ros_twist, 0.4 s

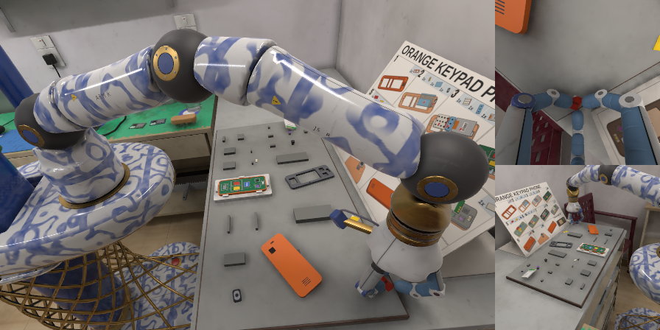R 587 -355 12, 0 0 -100, 97 25 0, 18, tips 0 -17 131, 14 8 131, -16 10 132. Base. Camera 373 -513 453, 8 77 -63, 97 -21 -12

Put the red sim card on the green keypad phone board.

twist: {linear: {x: 0.000, y: 0.000, z: 0.010}, angular: {x: 0.00, y: 0.00, z: 0.00}}
gripper: {position: 0.015}
thumb: {thumb_x: 0.000, thumb_y: 0.003, thumb_z: 0.000}
index: {index_x: 0.000, index_y: 0.000, index_z: 0.000}
middle: {middle_x: 0.000, middle_y: 0.000, middle_z: 0.000}
cmd_vel: {linear: {x: 0.000, y: 0.000}, angular: {z: 0.000}}
